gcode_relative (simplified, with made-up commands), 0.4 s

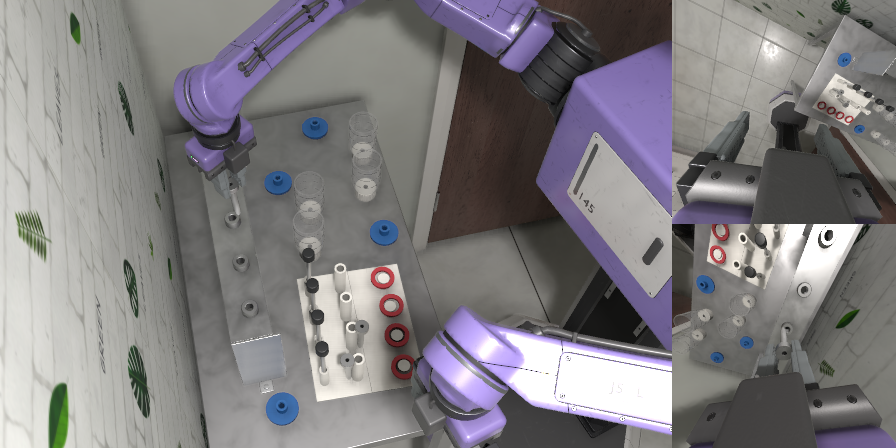R 566 -375 1053, -1 1 -100, 94 33 -1, 22. L 494 143 1184, 0 0 -100, 0 -100 0, 94. Base. Camera 719 317 2020, -24 -48 -85, -90 44 0

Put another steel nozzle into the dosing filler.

T1 G91 G1 X3.9 Y-3.6 Z-2.4 A0.0 B0.0 C0.0 S18.4
